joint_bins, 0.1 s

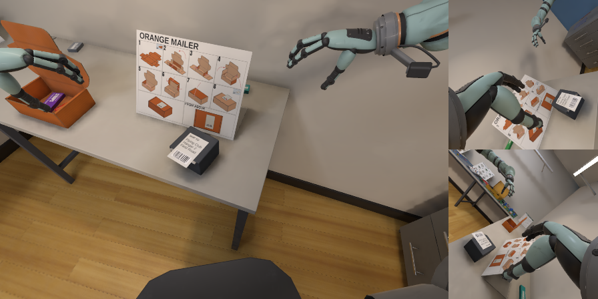R joints 114 98 -110 110 -26 45 97, 458 -246 346, 18 39 -91, 38 82 43, 76, tips 13 -5 104, 18 83 105, 3 83 105. L joints 53 91 -37 108 -56 54 119, 460 237 347, 18 -38 -91, -38 83 -42, 69, tips 13 2 104, 18 -80 105, 3 -80 105. Torso joints 288. Base. Head -8 49. Camera 110 -14 588, 59 -10 -80, -15 -99 1

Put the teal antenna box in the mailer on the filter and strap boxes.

128 128 128 128 128 128 127 240 128 128 128 128 128 128 128 128 128 129 128 128 128 127 128 129 220 128 128 128 128 128 128 128 128 128 128 126 115 130 128 128
